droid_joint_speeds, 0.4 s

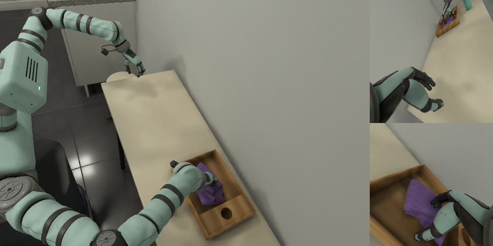R joints 120 81 -104 93 -110 54 -153, 667 -310 850, -2 0 -100, 100 5 -2, 67, tips 13 0 104, 18 80 105, 4 80 105. L joints 118 92 -89 103 129 -61 9, 588 269 922, 1 -1 -100, -75 66 -1, 32, tips 12 -17 104, 18 -61 105, 3 -62 105. Torso joints 94. Base. Camera 352 -586 1690, 35 52 -78, 91 -40 14

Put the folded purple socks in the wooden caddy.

[0.22, 0.09, 0.06, 0.00, 0.10, 0.29, -0.25, 0.12, 0.000, 0.000, 0.000, 0.000, -0.005, 0.001, -0.001, -0.005, 0.000, 0.00, 0.01, 0.00, 0.01, 0.00, 0.00, 0.00, 0.61, 0.000, 0.000, 0.000, 0.000, 0.000, 0.000, 0.000, 0.000, 0.000, 0.001, 0.000, 0.000, 0.000]
